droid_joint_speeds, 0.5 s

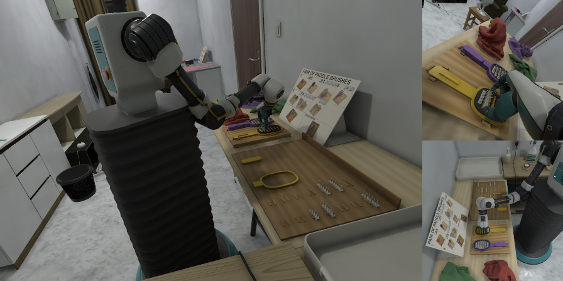R joints 26 -5 81 28 -87 -60, 525 -95 68, 1 1 -100, 43 90 1, 26, tips 15 19 124, 15 74 125, 6 45 62, -10 42 56, -22 42 51. Torso joints 413. Base. Camera -270 -858 525, 48 77 -42, 80 -58 -14

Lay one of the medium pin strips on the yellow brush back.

[0.00, 0.00, -0.05, 0.00, 0.04, -0.03, 0.89, 0.000, 0.000, 0.000, 0.000, 0.000, 0.000, 0.000, 0.000, 0.000, 0.000, 0.000, 0.000, 0.000, 0.000, 0.000, 0.000, 0.000, 0.000, 0.000]
